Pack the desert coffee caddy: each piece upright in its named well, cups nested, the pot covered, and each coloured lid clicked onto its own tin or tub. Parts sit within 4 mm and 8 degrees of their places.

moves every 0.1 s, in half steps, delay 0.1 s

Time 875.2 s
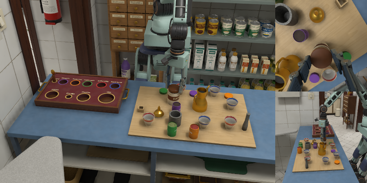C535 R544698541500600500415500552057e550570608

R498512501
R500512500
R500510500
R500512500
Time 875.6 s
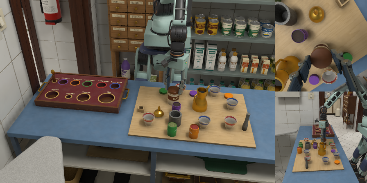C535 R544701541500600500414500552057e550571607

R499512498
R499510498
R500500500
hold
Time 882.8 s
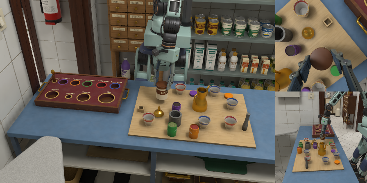C535 R527694543489598482416500554056e549564617

R396482507501506502500
R396484507501506502500
R395488510501506502500
R394488508500506500500
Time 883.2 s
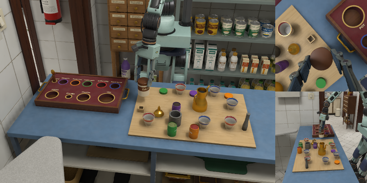C535 R504691545488598483418500557056e539563618

R392490508500506500500
R394490508501506502500
R395492510
R395492510501504502500
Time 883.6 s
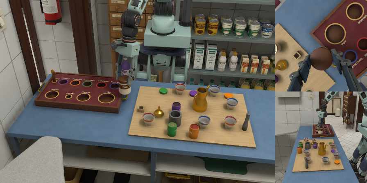C535 R481689546487598484421499561056e529565616

R394494508498506501500
R397496509498506501500
R394496508499506502500
R392496508501506502500
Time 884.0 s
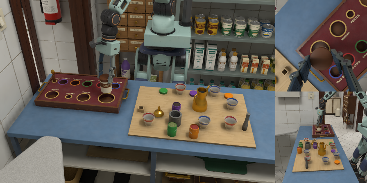C535 R459688548487598484423500564056e518569613

R394498508500506500500
R392498508498506501500
R397500509499506502500
R397502509
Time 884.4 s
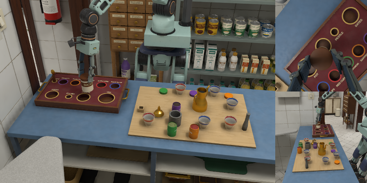C535 R435687549486598485426500567056e506575610

R394504508501504502500
R392506508500506500500
R394508508499506502500
R399514509499506502500
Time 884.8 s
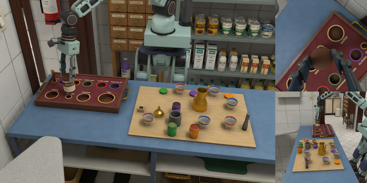C535 R413689551486598486428500570056e492587608

R401520508499506502500
R419524505
R445528502
R473520501
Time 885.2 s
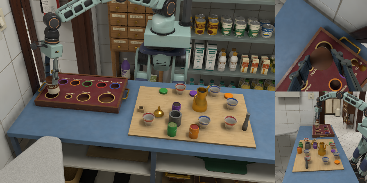C535 R394694552485598486431500572056e478603607

R492508500
hold
hold
hold
R499502498
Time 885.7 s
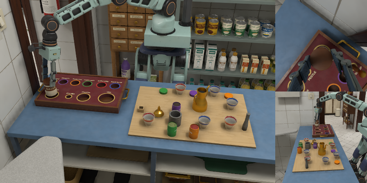C535 R392696552484598486431499572056e476607608

R498508499
R498512501
R500510500
R502508499
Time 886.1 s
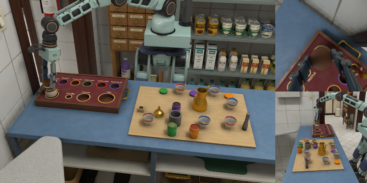C535 R391697552484598486431499572056e475608607

R502510499
R500512500
R500512500
R500510500
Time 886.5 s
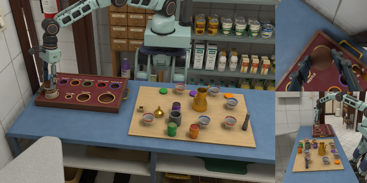C535 R391699552484598486431499572056e475609607

R500510500
R500510500
R500510500
R500510500
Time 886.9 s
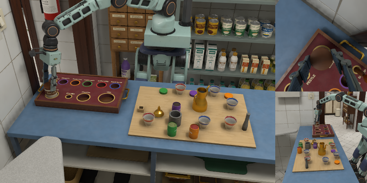C535 R391702552484598486431499572056e475610607

R500508500
R500498500
hold
hold
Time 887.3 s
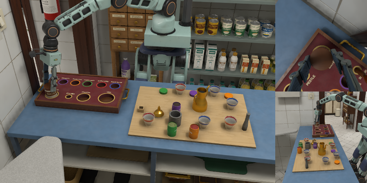C535 R391703552484598486431499572056e474610607

hold
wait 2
R500500500500500500511
hold
hold
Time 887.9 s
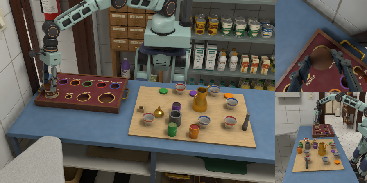C535 R391703552484598486431499572058e474610607

hold
R502488501
R506466500
R527450501500496500493
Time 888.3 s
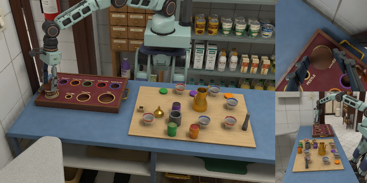C535 R392701552484598486431499572068e475610607

R560448500501488498500
R587454501503482497500
R600468502503476497500
R608480502503474497500
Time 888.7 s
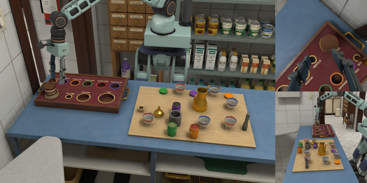C535 R405691552487598485424499565061e483596608

R608486502503474497500
R610490501505474497500
R608494502505474497500
R608496502505474497500
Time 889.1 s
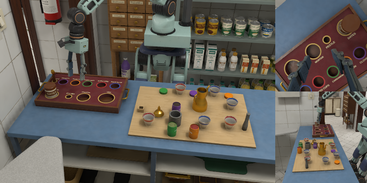C535 R429688553491598485413499549061e495580612

R609498504505474497500
R608500502503474497500
R606502501503474497500
R608504502505474497500
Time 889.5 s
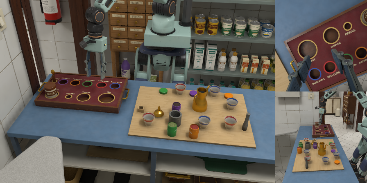C535 R452688554495599486405499530061e506571617

R606504502505474497500
R606506502504474499500
R608506502504474499500
R606506502506476498500
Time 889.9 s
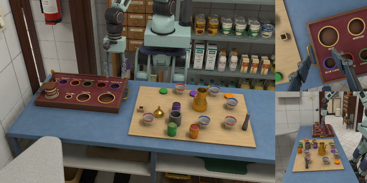C535 R476689555497599488401499511061e515565620

R608508500506474498500
R608510502504474499500
R606512502504474499500
R608512502504474499500
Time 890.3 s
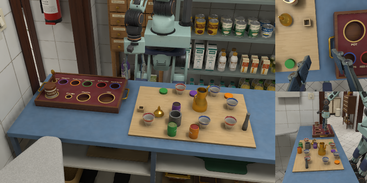C535 R499690555500600491400499492061e523562623

R608512500504474499500
R610514501504474499500
R606514502504474499500
R606516502504474501500
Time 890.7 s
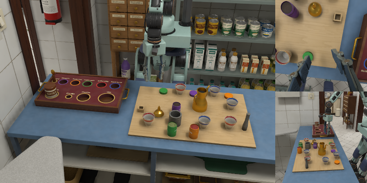C535 R523693556501600494404499472061e530561622

R606518502504474501500
R606520502504474499500
R606522502504474499500
R604524501502474501500
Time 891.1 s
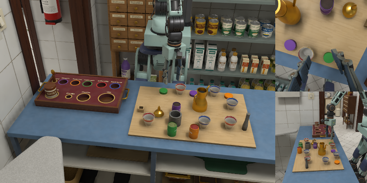C535 R546697557501600498411500454061e538562619

R606526501502474501500
R598532501502478501500
R583542502502484499500
R556544501500492500500
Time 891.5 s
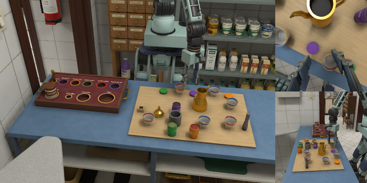C535 R567704558499600500421499439061e547566613

R527542501
R506530498
R498514499499500498500
hold
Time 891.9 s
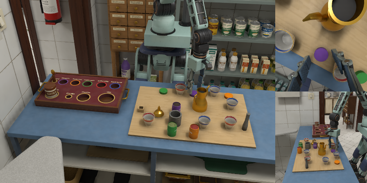C535 R573712558499600500422499438061e552571608

hold
hold
R502514499
R502528499
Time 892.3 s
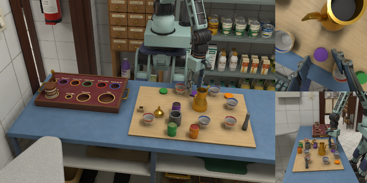C535 R573712558500600500422500437061e551571607

R502532499
R500526500
R498516501
R500506500
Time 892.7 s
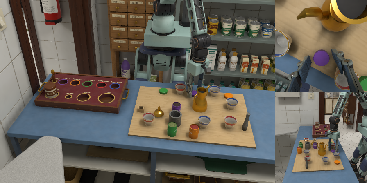C535 R573718558500600500422500437061e553575604

R500502500500500500470
hold
hold
hold
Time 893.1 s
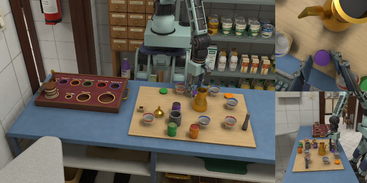C535 R573718558500600500422500437045e553575603

hold
hold
R498498501
R498478499500502500500
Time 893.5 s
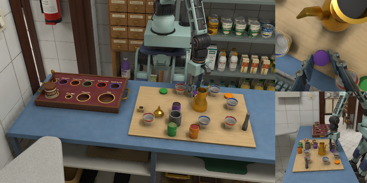C535 R573718558500600500422500437042e553575603

R497452497500506500500
R491424488500512500500
R483408476500518500500
R470406458500520500500
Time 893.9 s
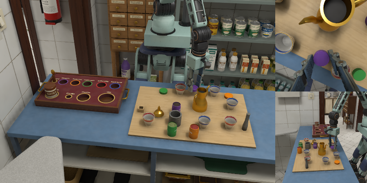C535 R571706556500600499418500443042e551570609

R458420445500520500500
R448440431502522499500
R439458419502522499500
R435482414500522500500e491528459
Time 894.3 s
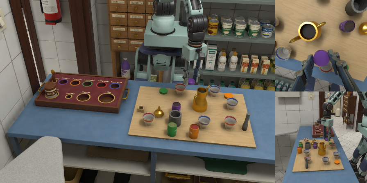C535 R562690543500600500410500456042e546567613

R437500413498522501500e493538450
R441522419499520502500
R445542428499518502500
R464548452498514501500
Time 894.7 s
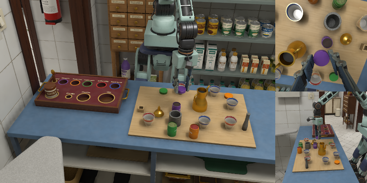C535 R549691525500600501404500471042e543575602

R483542476498508501500
R495524491
R499508498
hold
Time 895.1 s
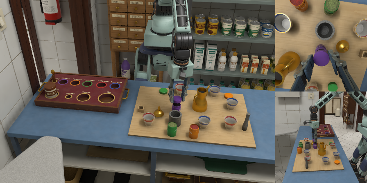C535 R545699520499600500403499476042e542582595

R501500502
hold
R500506500
R500510500
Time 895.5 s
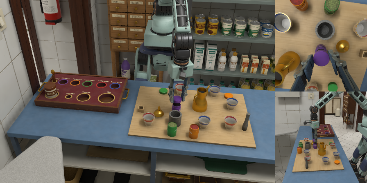C535 R545699520499600500403499476042e542582595

R499512498
R499510498
R500512500
R500512500
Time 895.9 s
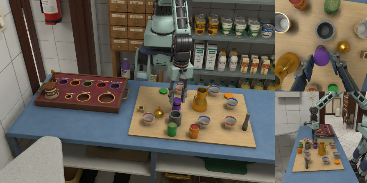C535 R545701520499600500403499476042e542583594

R500512500
R500510500
R500512500
R500512500
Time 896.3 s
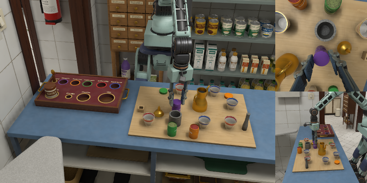C535 R545704520499600500403499476042e542584593

R502512499
R500510500
R500512500
R500512500
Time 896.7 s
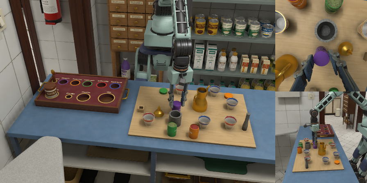C535 R545706520499600500403499476042e542585592

R500500500
hold
hold
hold
